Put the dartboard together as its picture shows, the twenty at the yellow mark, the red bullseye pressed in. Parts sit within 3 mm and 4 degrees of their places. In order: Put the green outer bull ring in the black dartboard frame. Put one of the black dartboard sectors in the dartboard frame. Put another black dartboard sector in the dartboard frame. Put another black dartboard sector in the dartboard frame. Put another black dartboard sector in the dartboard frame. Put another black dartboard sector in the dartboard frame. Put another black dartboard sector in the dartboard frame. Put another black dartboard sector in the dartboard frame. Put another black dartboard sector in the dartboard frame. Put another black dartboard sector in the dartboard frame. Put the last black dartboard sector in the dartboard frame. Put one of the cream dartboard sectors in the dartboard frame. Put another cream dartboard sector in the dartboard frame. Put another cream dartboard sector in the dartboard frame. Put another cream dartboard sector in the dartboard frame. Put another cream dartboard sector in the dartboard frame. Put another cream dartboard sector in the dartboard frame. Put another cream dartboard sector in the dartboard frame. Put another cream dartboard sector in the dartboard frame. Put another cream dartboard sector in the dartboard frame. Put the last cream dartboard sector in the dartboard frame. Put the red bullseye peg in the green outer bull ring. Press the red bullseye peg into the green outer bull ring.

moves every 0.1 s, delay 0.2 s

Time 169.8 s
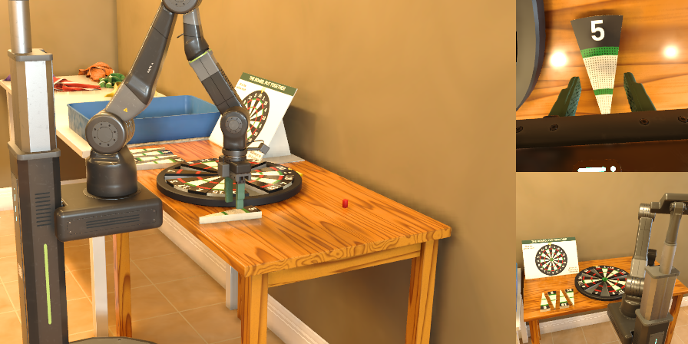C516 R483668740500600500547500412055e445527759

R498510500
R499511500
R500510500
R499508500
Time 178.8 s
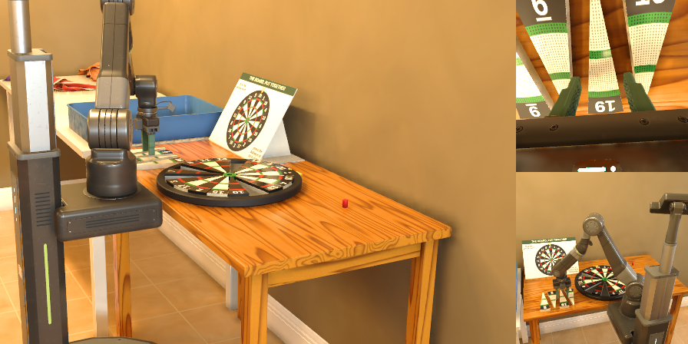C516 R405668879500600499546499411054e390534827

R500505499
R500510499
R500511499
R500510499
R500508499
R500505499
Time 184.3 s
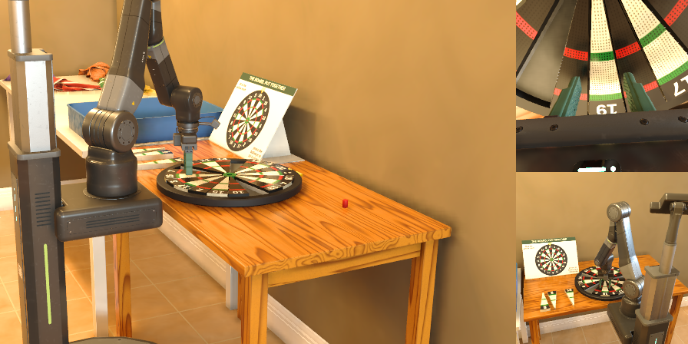C516 R445666815500600500517500401054e414521797

R477497547500492500500
R476499549500492500500
R476500549501492500500
R476501549501492501500
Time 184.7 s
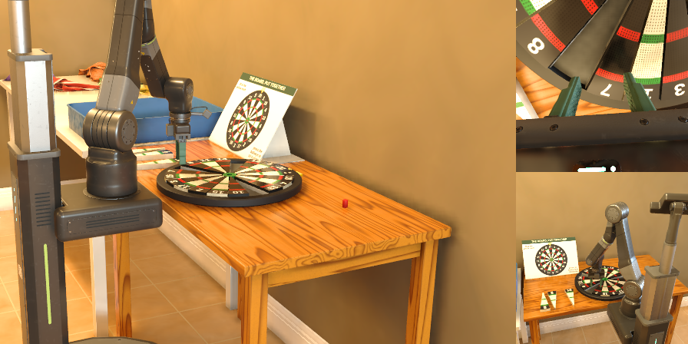C516 R437662832500600499527499404054e407521801

R476502549500492501500
R477504548500492500500
R479507544501493500500
R485512531501495500500
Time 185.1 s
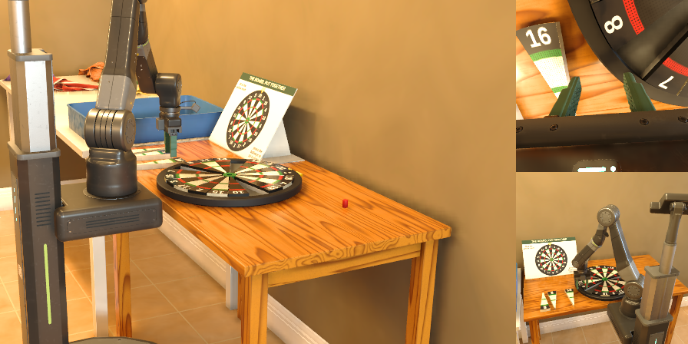C516 R426662854500600499538499408054e402525811

R491516517
R495511507501499501500
hold
R500500499
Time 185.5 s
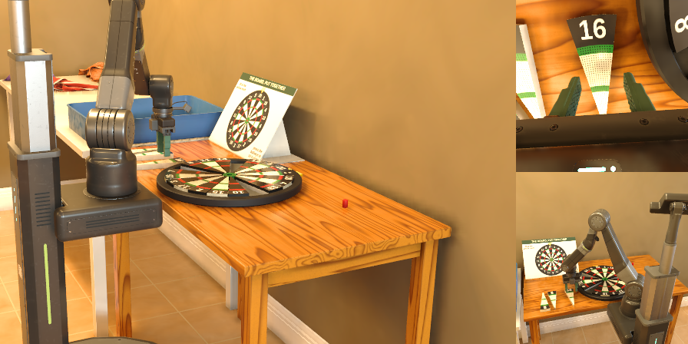C516 R419667869501600500545499411054e398531822

hold
hold
hold
R500505499
R500509500
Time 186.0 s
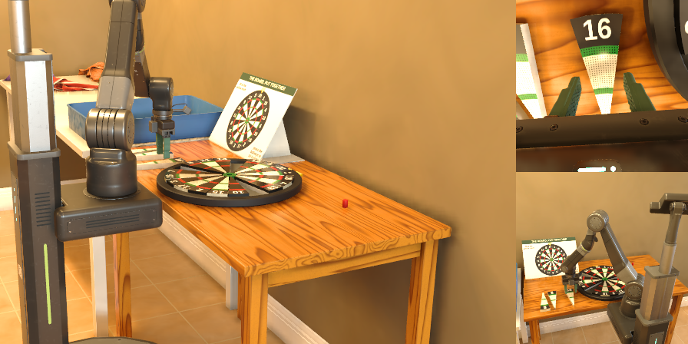C516 R419668869500600500546500411054e398532823

R499511500
R499510499
R499508499
R500506499
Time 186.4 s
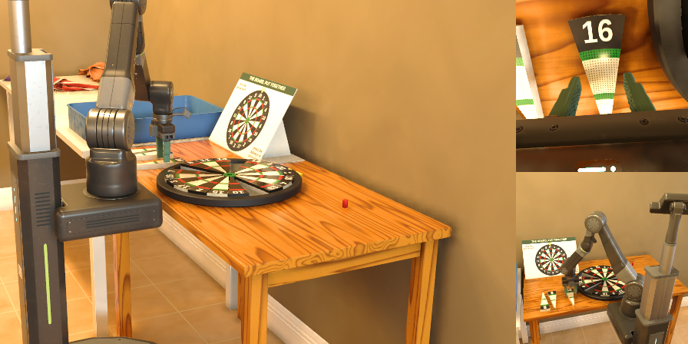C516 R419672869500600500546500411054e399533826

hold
hold
R499500499500500500477
hold
hold
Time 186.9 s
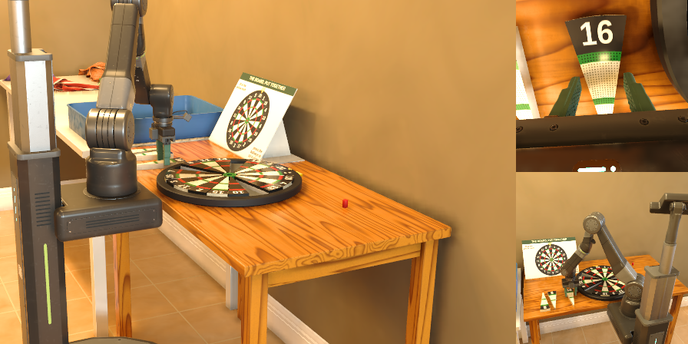C516 R419674869500600500546500411054e399535828

hold
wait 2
R499498499500500499490
R499490499
R500480498500499500500
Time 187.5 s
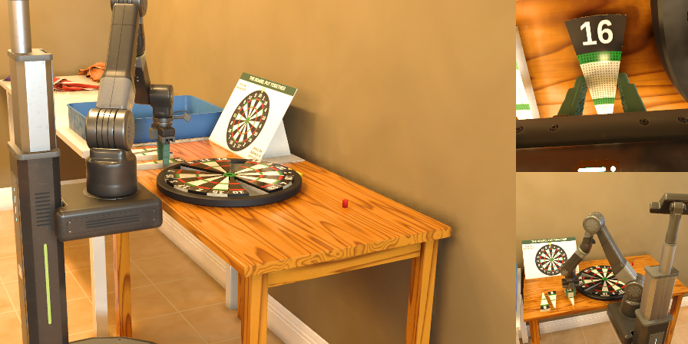C516 R419675869500600500546500411040e399535828

R502471496500495500500
R504468494500490500500
R506475491500486500500
R508485489500483500500
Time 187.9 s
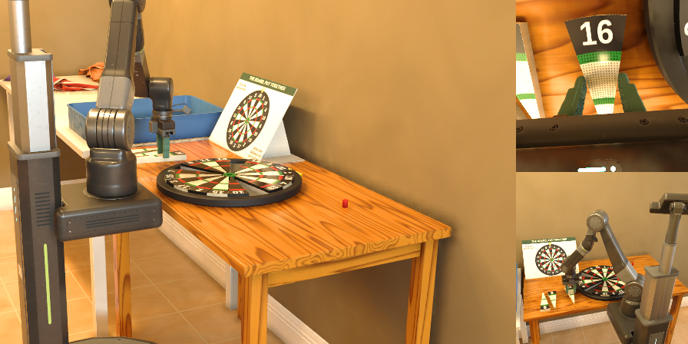C516 R419667869500600500549500413040e398531821

R508492488500481500500
R508495488500481500500
R508498489500481500500
R508499489500481500500
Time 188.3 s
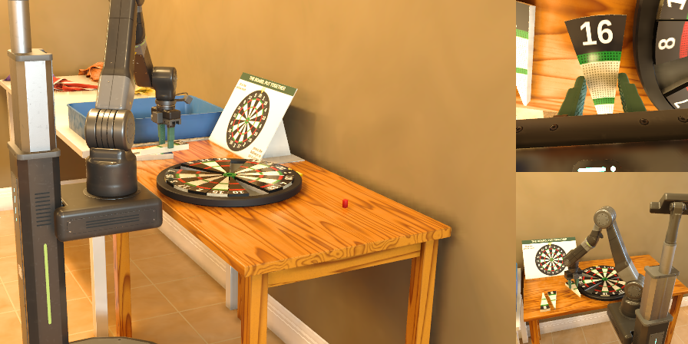C516 R423659865500600500569500428040e400526813

R509499488500482499500
R508499488500482499500
R508500489500481500500
R508500489500481500500
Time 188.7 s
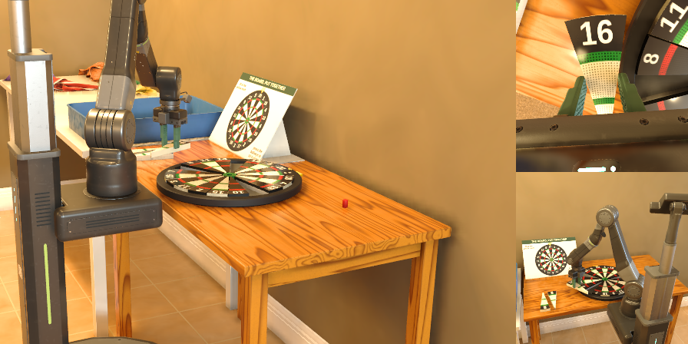C516 R427658860500600500587500451040e401525810

R508500489500482500500
R508499488500482500500
R508499488500481500500
R508500488500481499500
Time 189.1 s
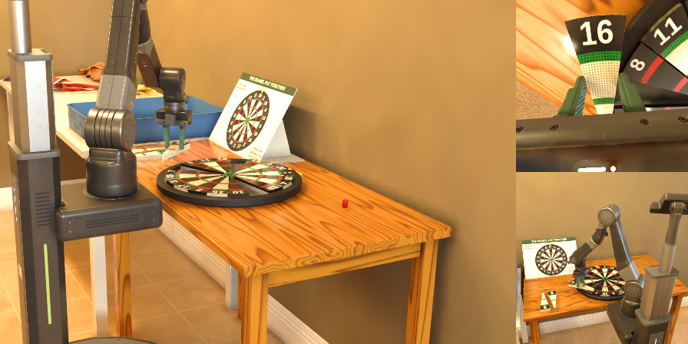C516 R431658855500600500598500478040e403524808

R508500489500482499500
R508499489500482500500
R508499488500481500500
R508500488500481500500
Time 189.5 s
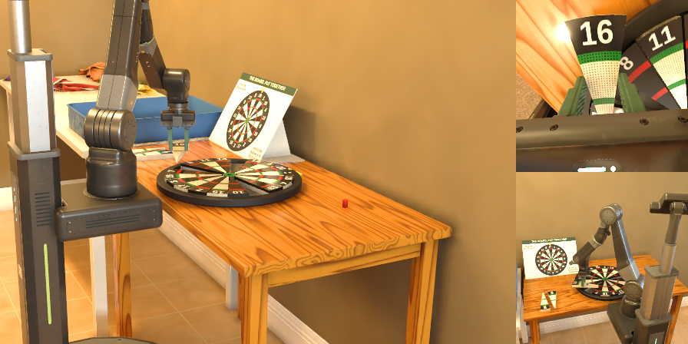C516 R435658851500600500600500507040e405523806

R508500489500482500500
R508500489500482500500
R508500489500481499500
R508499488500481499500
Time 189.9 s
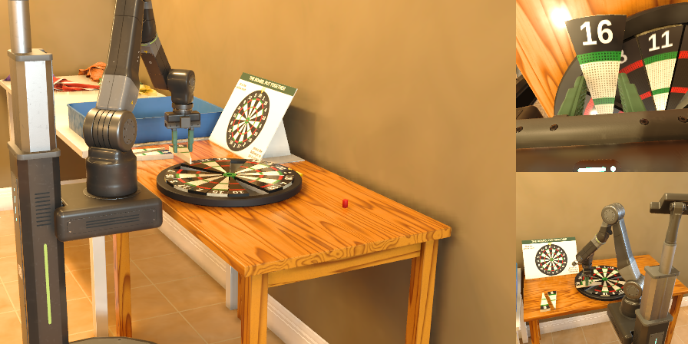C516 R439658846500600500594500535040e407522804

R508499488500481500500
R508500489500482500500
R508501489500482500500
R508501489500481500500
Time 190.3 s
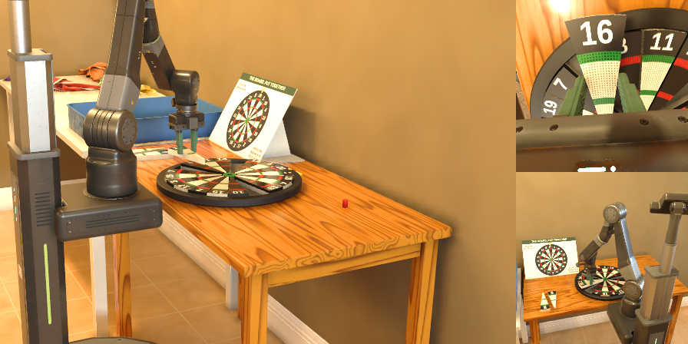C516 R442658841500600500579500561040e409522802

R508503489500481500500
R507506489500482499500
R505512491500486499500
R504515494500491500500
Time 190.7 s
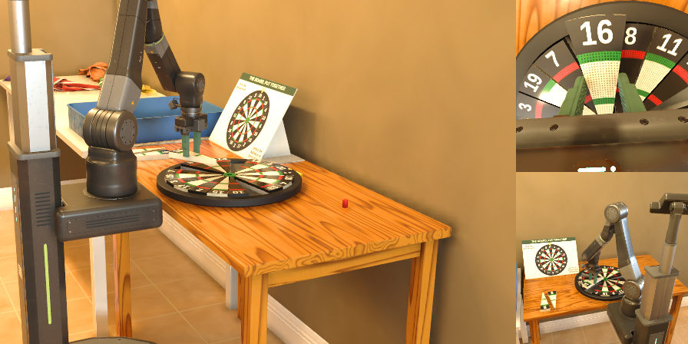C516 R446659836500600500558500581040e411522801

R502511497500496500500
hold
hold
R499499499
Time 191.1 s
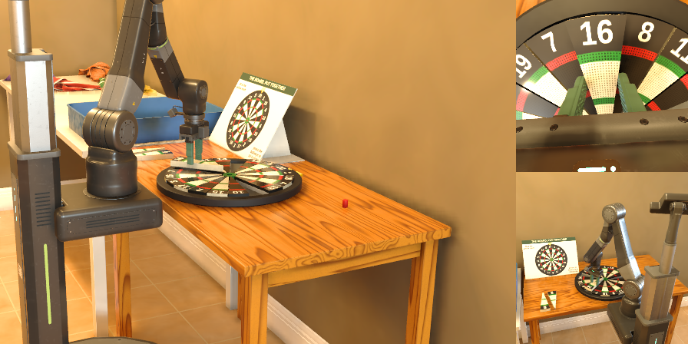C516 R449664834500600500545500589040e415524805

R499500499
R499503499
R499506499
R500507500
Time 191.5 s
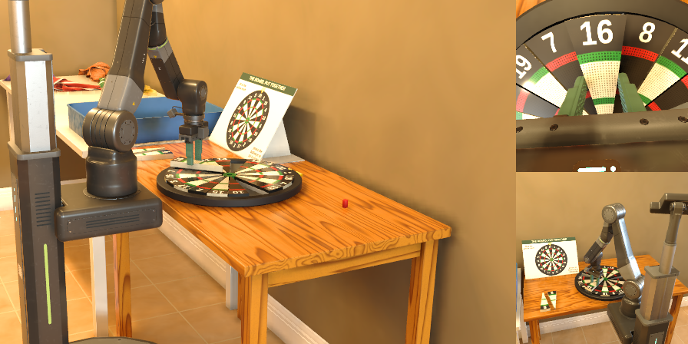C516 R448665834500600500545500589040e415524805

R500507500
R499506499
R499505499500499500500
hold
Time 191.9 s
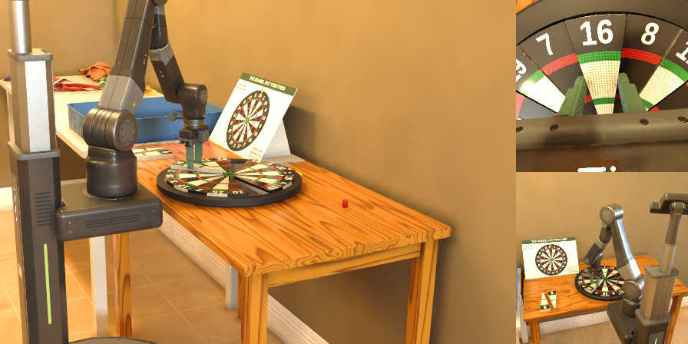C516 R448668834500600500545500589040e416526807

R499501500500500500514
hold
hold
R500500499
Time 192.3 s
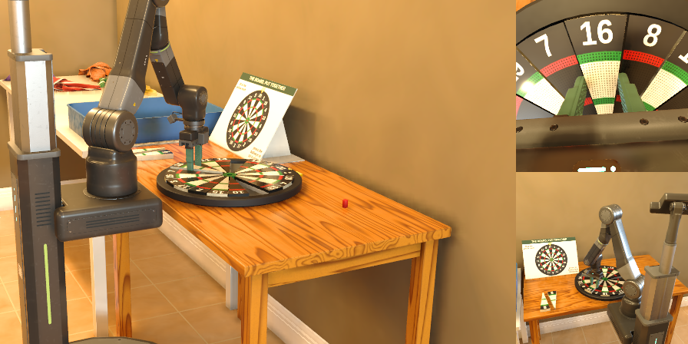C516 R448669834500600500545500589040e417526809

hold
R499500499
hold
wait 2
R498492501
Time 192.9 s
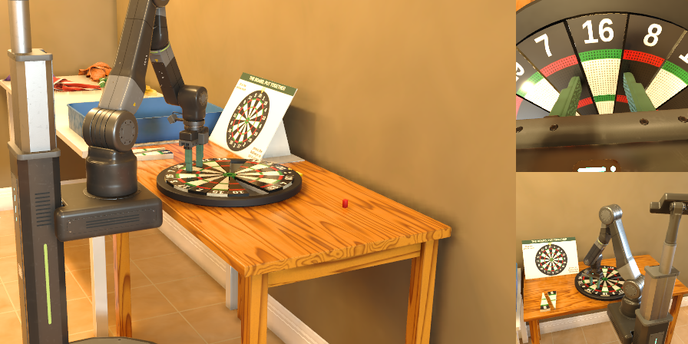C516 R448669834500600500545500589054e417526809

R496484504500498500500
R489484513500495500500
R481489523500491500500
R473494532500488500500
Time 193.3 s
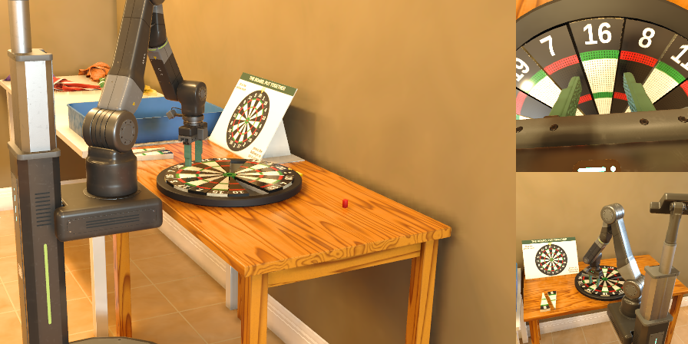C516 R447665836500600500543500590054e415525806

R469497538500486500500
R467499541500484500500
R467500541501484501500
R467500540501485501500
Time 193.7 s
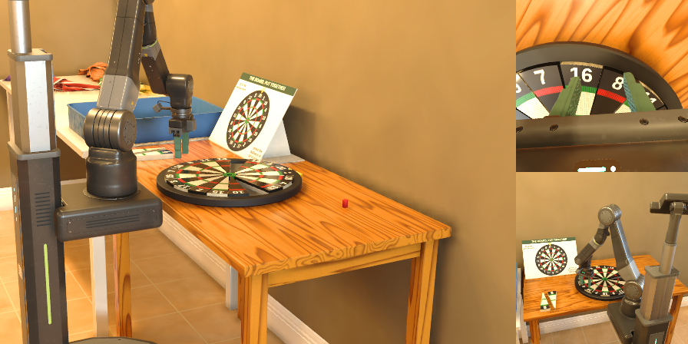C516 R435662851501600499524500597054e407525809

R467500540500485500500
R467500541500484500500
R468500541501484501500
R468500540501485501500
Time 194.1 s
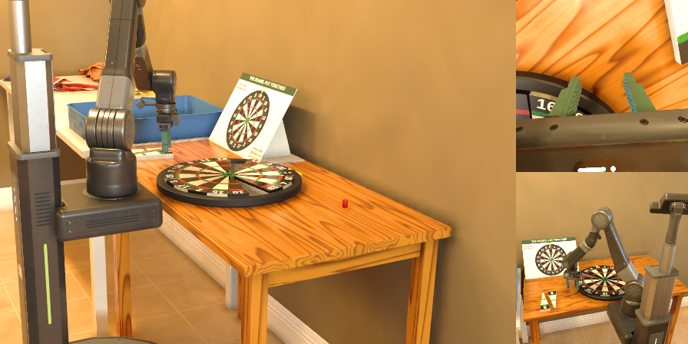C516 R420662869501600499500501600054e399528817

R467500540500485500500
R467500540500485500500
R468501540501485500500
R469504538501485501500
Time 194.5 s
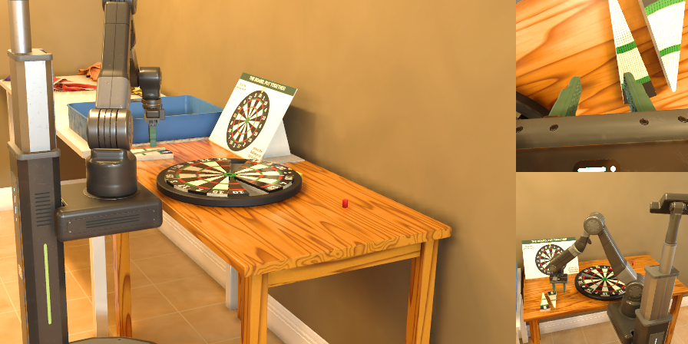C516 R406662887501600499477501597054e392534826

R472507534500487501500
R480512524500491500500
R489515513501495500500
R495510505
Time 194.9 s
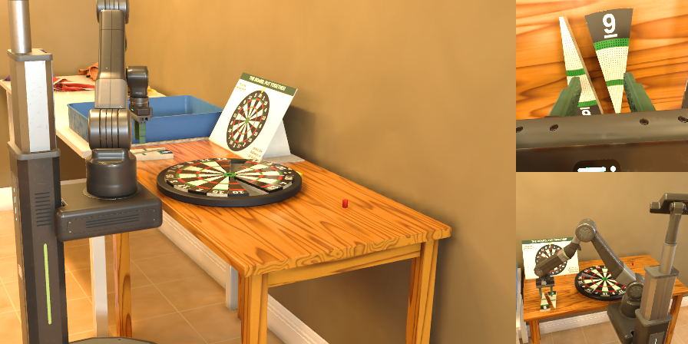C516 R393665904500600499457501590054e385542835

hold
hold
hold
hold
hold
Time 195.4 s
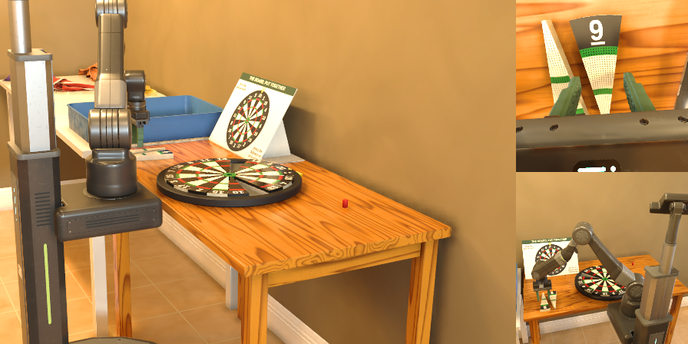C516 R391668906500600500454500589054e383545839

hold
R500500498
hold
R500499499
hold
R500500499
R500505498
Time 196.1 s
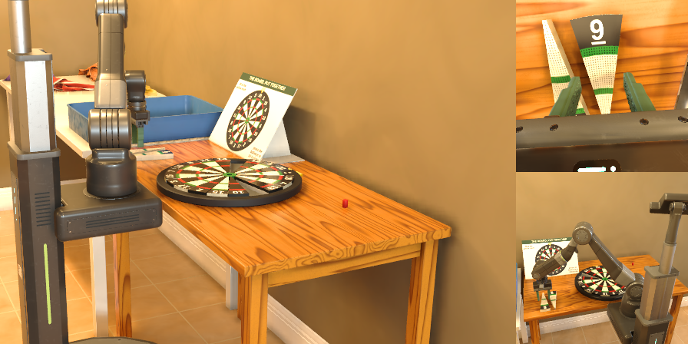C516 R392668906500600500454500589054e383545839

R500509498
R499511499
R499510499
R499508498
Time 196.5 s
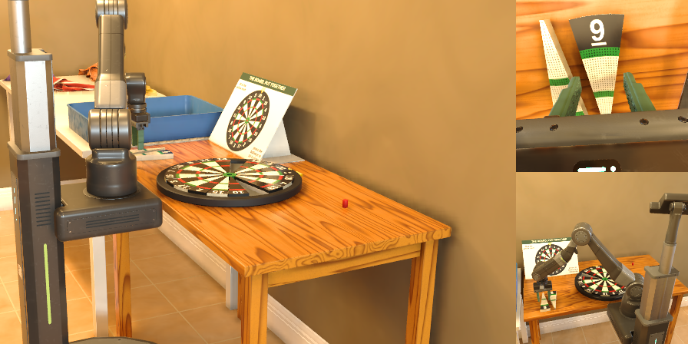C516 R392671906500600500454500589054e383546840

R500505498
R500503499
hold
hold
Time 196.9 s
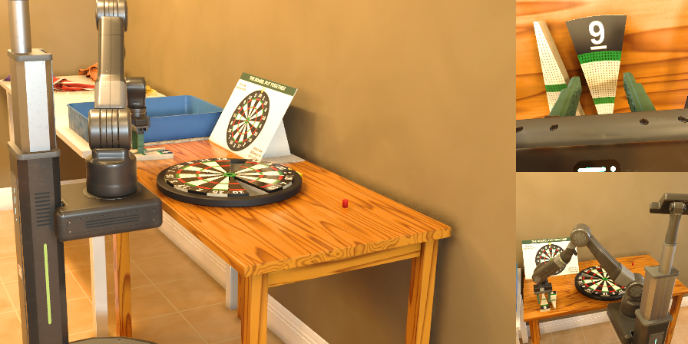C516 R392674906500600500454500589054e383548842

R499499499500500500477
hold
hold
hold
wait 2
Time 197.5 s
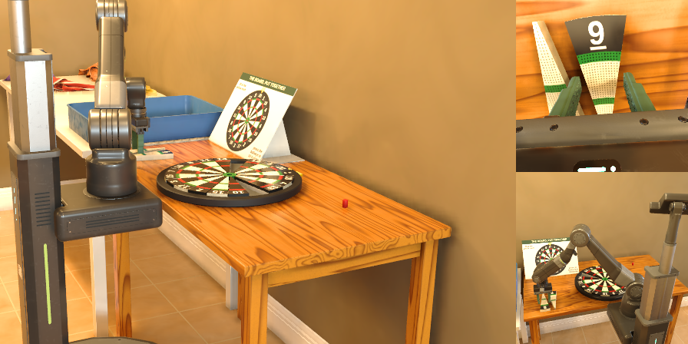C516 R391674906500600500454500589045e383548842

R500498499500500500490
R500490499500500500490
R501479498
R506471495501504500500
R512469491500509500500
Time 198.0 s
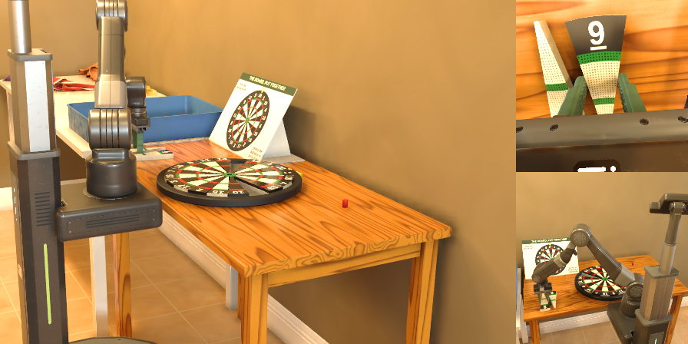C516 R392673906500600500454500589040e383548841

R519475487500514500500
R524484484500517500500
R527491482500519500500
R527495482500519500500
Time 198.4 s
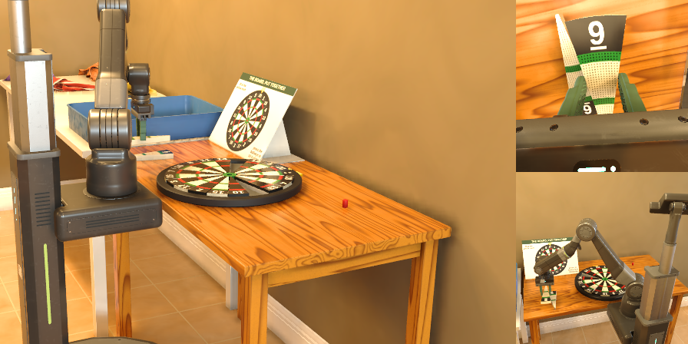C516 R397661903500600500466500594040e387540834

R527498482500519500500
R527498483499519499500
R527499483499519499500
R526500482500519500500
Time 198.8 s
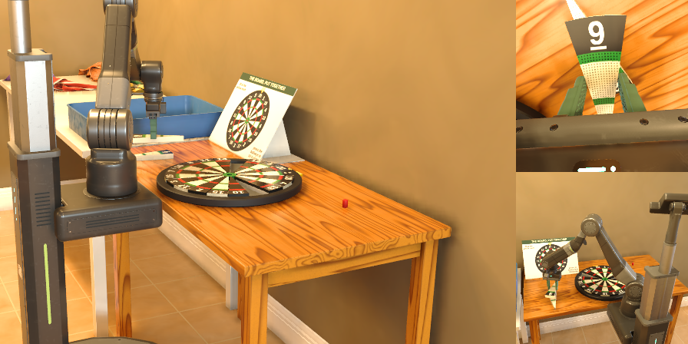C516 R409658895499600501495499600040e393536829

R527499482501519500500
R527499482500519500500
R527499483500519500500
R527499482500518499500
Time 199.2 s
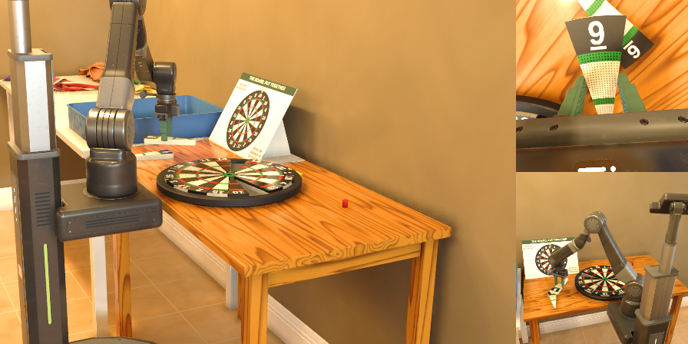C516 R421658888500600500525500597040e399533826

R526499482500518499500
R526500482500519500500
R527500483500519500500
R527499483500519500500
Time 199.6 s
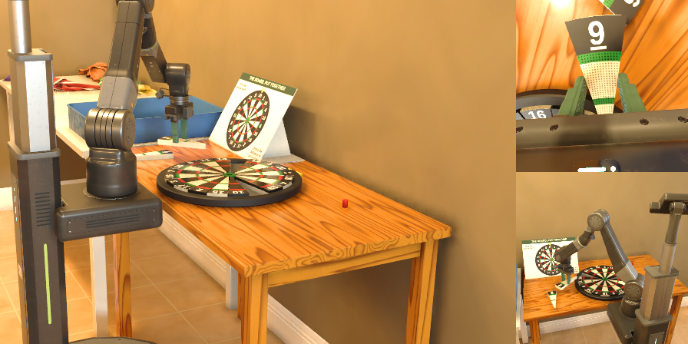C516 R434658881500600500551500586040e405532822

R527499482500519500500
R527499482500519500500
R526499483500519499500
R526500483500519499500
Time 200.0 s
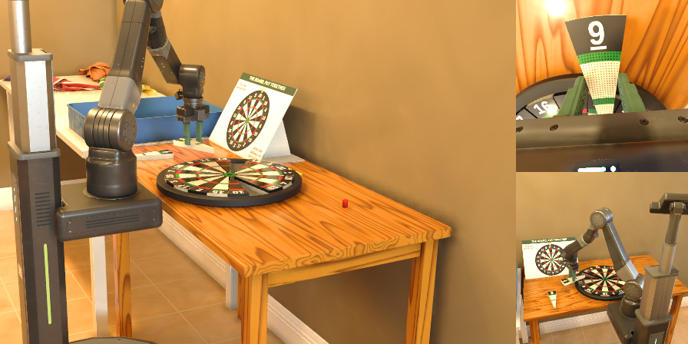C516 R446658873500600500574500567040e412531820

R527500482500519500500
R527499482500518500500
R527499483500518500500
R527499483500519500500
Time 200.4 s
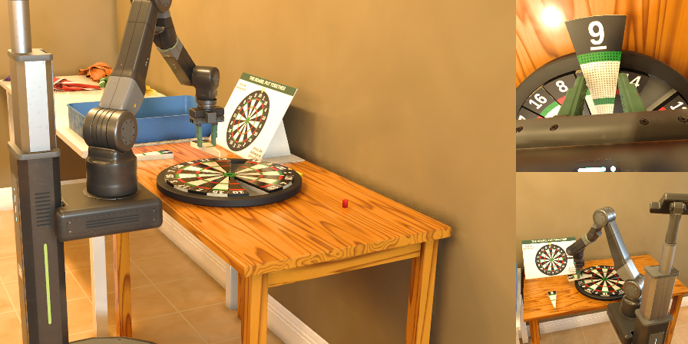C516 R458658866500600500591500542040e418531817

R526500483499519500500
R526501483499519499500
R526504483500519499500
R525507483500518500500
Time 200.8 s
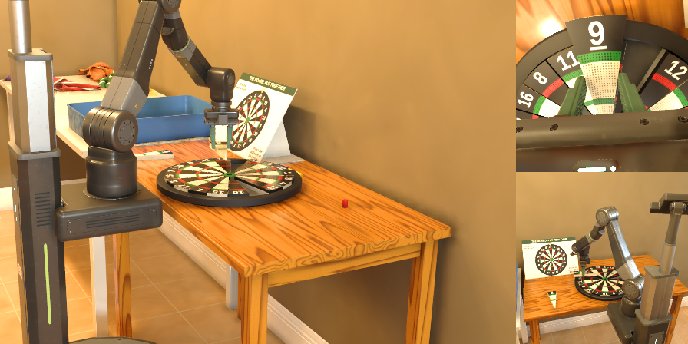C516 R470658859499600500599501514040e424531814

R519512487500513500500
R511515492500508500500
R504510496
hold
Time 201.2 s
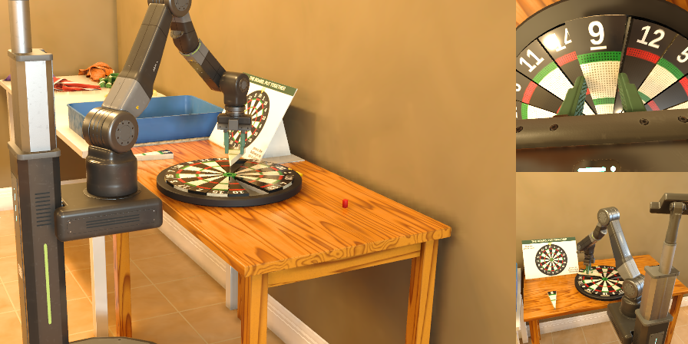C516 R481662852500600500599500488040e432534814

hold
hold
hold
hold
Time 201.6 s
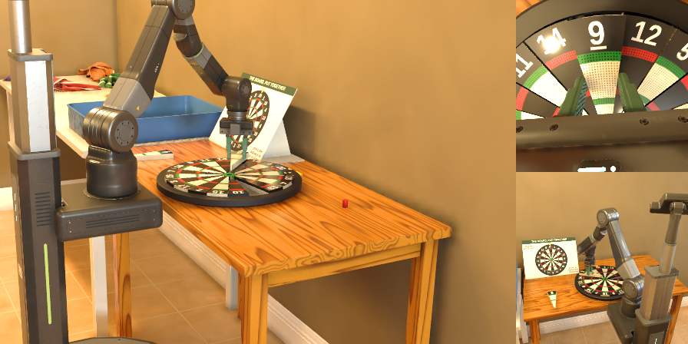C516 R482664851500600500599500485040e433535815

R499500500
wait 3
R499502499505501499500
R499506499508501498500
R499507499506500498500
R499507500503500500500
